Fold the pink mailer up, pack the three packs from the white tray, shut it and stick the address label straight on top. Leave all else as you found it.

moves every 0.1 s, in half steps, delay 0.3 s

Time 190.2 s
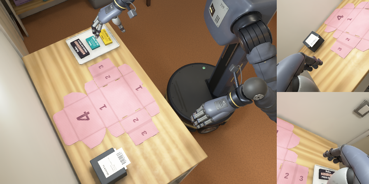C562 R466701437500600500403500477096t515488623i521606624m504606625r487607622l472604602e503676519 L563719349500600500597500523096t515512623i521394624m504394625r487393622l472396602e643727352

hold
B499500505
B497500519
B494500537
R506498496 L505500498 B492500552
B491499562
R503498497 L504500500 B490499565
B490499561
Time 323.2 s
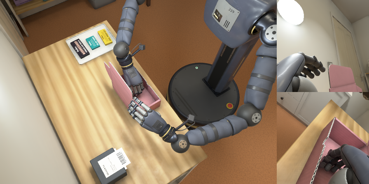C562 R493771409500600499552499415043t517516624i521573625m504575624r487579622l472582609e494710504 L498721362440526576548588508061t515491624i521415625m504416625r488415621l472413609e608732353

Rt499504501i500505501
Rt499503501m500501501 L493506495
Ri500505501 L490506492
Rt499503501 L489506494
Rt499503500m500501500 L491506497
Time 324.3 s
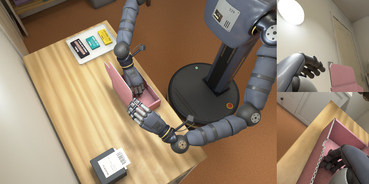C562 R494771409500600499553499415048t516513624i521574625m504578625r487579622l472582609e494710504 L497721361440526575548588508061t515491624i521415625m504416625r488415621l472413609e607732353

Rt499503500 L450504548493498506500
L469504538486498514500m500505500r500505500
L487502523478496524500t500496500i500502500m500501500l500502500
L500502513474494531500t501484498i500508499m500504499r500502500l500502500
Ri500503501 L505502510471494532500t502470494i500515498m500507499
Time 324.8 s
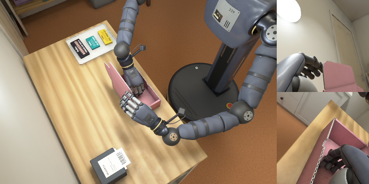C562 R494771409500600499552500415049t516513624i521576625m504578625r487579622l472582609e494710504 L488721370439526575546588507053t515487624i521419626m504419625r488419621l473417609e601732357

L505502510467496531500t502458486i500522495m501512497l500502500
Rm500501501 L503504510465496530500t499470490i500517497r500501500
L501508509465496530500t497487496m500508499r500512500l500512500
L501508509465496530500t495499501i501505500m500503501r500513500l500512500
L500510511464496527500t494502501i501503500m500500502r500509500l500509500
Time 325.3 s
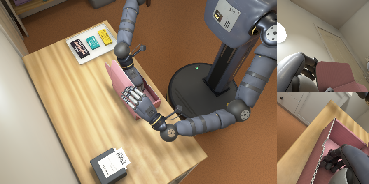C562 R494771409500600499552499415050t516512624i520575625m504578625r487579622l472582609e494710504 L489720374429526565522596485020t521465621i520431624m504427624r488422621l472420609e600735360

L500512513462496527500t494509503i501498501m500495502r500499500l500498500
L498514512461496524500t493517504i501492502m500492502r500492500l500492500
L496516511460496521500t493520503i501491501m500492501r500491500l500491500
L495516509458496521500t493518503m500496501r500495500l500496500
L495518507458496521500t492518502i502496500
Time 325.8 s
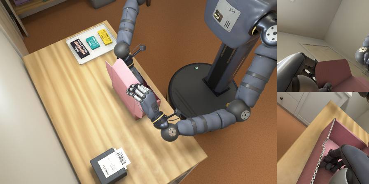C562 R494771408500600499552499415049t516512624i520575625m504578625r487579622l472582609e494710504 L491721376420525554498589455013t522462621i520434624m504433624r488433621l472431610e600736360

L496520505458496521500t491517502i502498501m500501500r500502500l500501500
L497522503459496519500t491517502
L496524500458496516500t496504501i501500500r500503500l500503500
L494522500457496514500t499494499i501504499m500503499
L494522500457496514500t501480495i501510498m500506499r500504500l500504500
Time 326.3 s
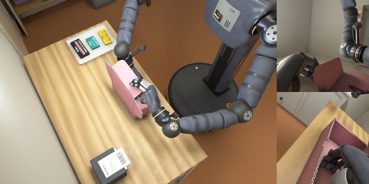C562 R494771409500600498552499415049t516513624i520576625m504578625r487579622l472582609e494710504 L492722379413525541484565426033t518474624i520426625m504426626r488425621l472423610e602734358

L494520500457498514500t503467487i500518496m500509497
L494518498457498512500t504463483i500522494m500510497r500503500l500503500
L492514499455496511500t501471487m500506498
L490512498463494508500t496483494i502523495r500502500l500502500
L490508498478494501500t493490497i502522495m500501500
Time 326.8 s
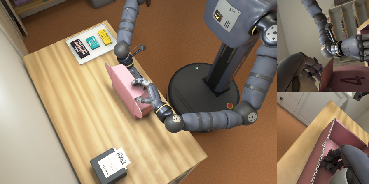C562 R494771409500600498552499415049t516512624i520575625m504578625r487579622l472582609e494710504 L492726379408525529479529407023t518467622i520425625m504432624r488430621l472428610e605732354

Lt491492498i503520496m500500501
Lt489494498i503517497m500499501
Lt488497499i503515498m500497502
Lt487500500i503512498
L495502496505496493500t494500500i501506499m500499500
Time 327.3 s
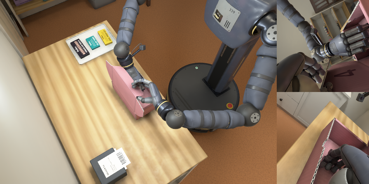C562 R494771408501600497552498415050t516512624i521575625m504578625r487579622l472582609e494711504 L492727379406523523478508403016t523461621i518423625m504437622r488433621l472430610e606730353

L505494493525498486500t500499500i500499500m500502499e505510504
L511486487539500480500t501499499i500497500m500500499r500498500l500498500e507512505
L517482483546500481500t501499499i500496500m500498499r500497500l500497500
L522484474548502479500t500503500i500497500m500496500r500495500l500495500
L527484467549504478500t498513502i501493500m500491501r500490500l500490500
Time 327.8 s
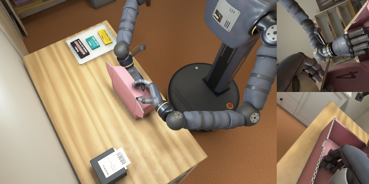C562 R494771409500600498552498415050t516513624i521576625m504578625r487579622l472582609e494710504 L493727379407525526478518404021t522466622i518424625m504435623r488433621l472430610e606731354

L528482464549504478500t496517503i502492500m500490502r500491500l500491500
L528482464549502478500t494516502i503494500m500491502
L522484463548502475500t495506501i502503500m500499501r500501500l501502499
L516486461546504472500t496502500i501508500m500501501
L509488459547504471500i501509500
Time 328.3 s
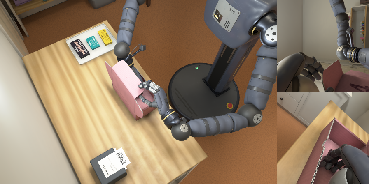C562 R494771409500600498552499415050t516513624i521576625m504579625r487579622l472582609e494710504 L501721373413527540484562423038t521474623i518415625m504427623r488423621l472420610e610734354

L501490456545504470500i501508500
L500490455543504469500
L500492455542504468500
L496498458540502466500
L490508462538498461500
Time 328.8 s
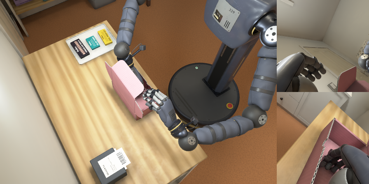C562 R494771409500600498552499415050t516513624i521576625m504578625r487579622l472582609e494710504 L507716364421527555502591458042t516481624i521422625m504425625r488424621l473422609e614733352

L485516467533496457500
L481524472527494455500
L477528475526492454500
L477528475526492452500
L478528473526492452500
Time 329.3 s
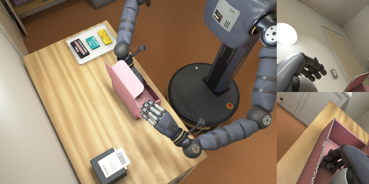C562 R494771409500600498552499415050t516513624i521576625m504578625r487579622l472582609e494710504 L507716354431530566534594493041t515481624i521425625m504425625r488424621l473422609e617729349

L476528472527492455500
L476530474527492455500
L477530475526494452500
L478528473526494452500
L476528472526492452500
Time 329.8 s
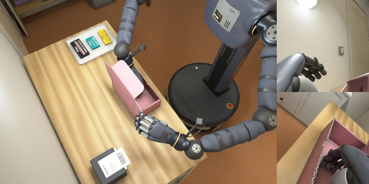C562 R494771409500600498552499415050t516513624i521576625m504578625r487579622l472582609e494710504 L503722348442540571570569518041t515481624i521425625m504425625r488424621l473422609e618721344

L476530474526492452500
L478530473526494452500
L471548485523494460500
L459578506515496471500
L462578516508498484500
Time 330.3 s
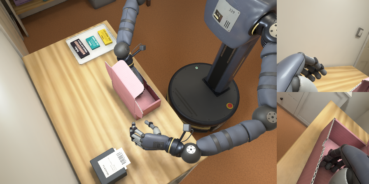C562 R494771409500600498552499415050t516513624i521576625m504578625r487579622l472582609e494710504 L498729342457544579590526535041t515481624i521425625m504425625r488424621l473422609e613710341

L479542509
L494514500
hold
hold
L494506498501500498500
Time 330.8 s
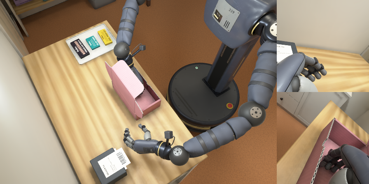C562 R494771409500600498552499415050t516513624i521576625m504579625r487579622l472582609e494710504 L492743343464542583592500539041t515481624i521425625m504425625r488424621l473422609e601711345

L491506501
L481508527
L474512552500498500500
L489510552499498502500
L513504539499498504500
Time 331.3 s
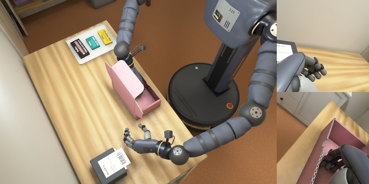C562 R494771409500600498552499415050t516512624i521576625m504578625r487579622l472582609e494710504 L491743344464542583592500540041t515481624i521425625m504425625r488424621l473422609e601711345

L527502531498496506500
L529504532497496508500t500501501e551492483
L523502536497496509500e543490486
L514500542497496509500t501503501e531496490
L500500547497496508500t502505501e515496495
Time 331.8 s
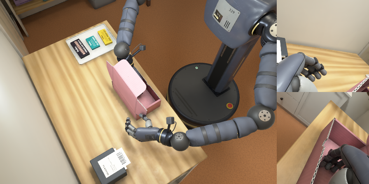C562 R494771409500600498552499415050t516512624i521576625m504578625r487579622l472582609e494710504 L494744356460542581591504542040t515480624i521425625m504425625r488424621l473422609e609712343

L485498546498496506500t503506501e499492497
L473496543499494504500t504507501e483490500
L466498539500494500500e476486502
L459500530t504504500e464488506
L456500520500496500500t502500500i500502500m500503500r500503500l500503500e463492508
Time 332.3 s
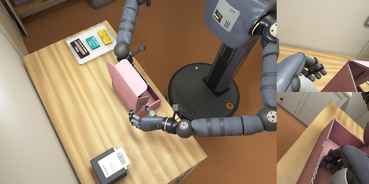C562 R494771409500600498552499415050t516512624i521576625m504578625r487579622l472582609e494710504 L495743367453542578588513546040t513480624i521425625m504425625r488424621l473422609e616710340

L465502513500496500500t501490499i500503500m500502500r500506500l500506500e472496507
L481504506e486496503
L489504500t500490499i500502500r500504500e496496500
L492506499500498500500t500493499i500503500m500502500r500503500l500503500e500498500
L493506502t501494499r500503500
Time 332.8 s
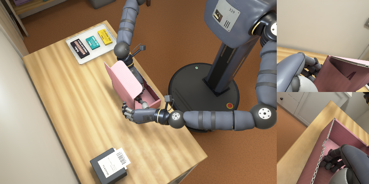C562 R494771409500600498552499415050t516512624i521576625m504578625r487579622l472582609e494710504 L488742374451542576586513549039t515481624i521427625m504427625r488428622l473426609e609707342

Lt501495499i500503499m500503499r500503500l500503500
L494506500t501495500i500503500m500502500r500503500
L494506500t501496500i500502500m500502500l500502500
L494506500501498498500
L494506500t501496500i500502500m500503500r500502500l500503500
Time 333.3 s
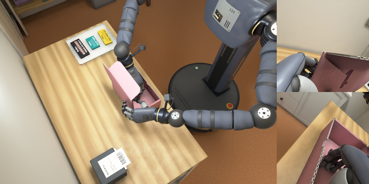C562 R494771409500600498552499415050t516512624i521576625m504578625r487579622l472582609e494710504 L487742374450542576586513550028t515474623i521431625m504429625r488433621l473431609e608706342

L494506500t501496500i500502500r500502500
Lt501496499i500503500r500502500l500503500
L494506500t501495499i500503500m500503500r500503500l500503500
Lt500494499i500503500
Lt501494498i500503499m500503499r500502500
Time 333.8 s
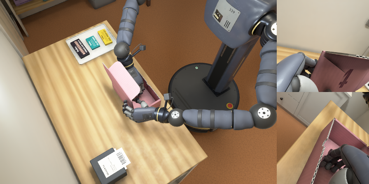C562 R494771409500600498552499415050t516512624i521576625m504578625r487579622l472582609e494710504 L487742375449542575585513550021t515470624i521434625m504433625r488436621l472434609e608706342

Lt501494499i500503499l500501500
L496504499t501500500i500499500m500499500r500497500l500497501
L498504499t500509501i500493500m500493501r500491500l500491501
L503504499t500515501i500489501m500489501r500489500l500488500
L505504498502502501500t500515501i500490501r500489500l500489500
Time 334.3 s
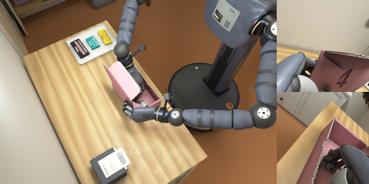C562 R494771409500600498552499415050t516512624i521576625m504578625r487579622l472582609e494710504 L487742375449542575585513550014t515466623i521437625m504436624r488439621l472437609e608706342

L507504494t500511500
L507504492500502500500t500507500l500497500
L508504490
L510506489501502498500
L520508480501504496500
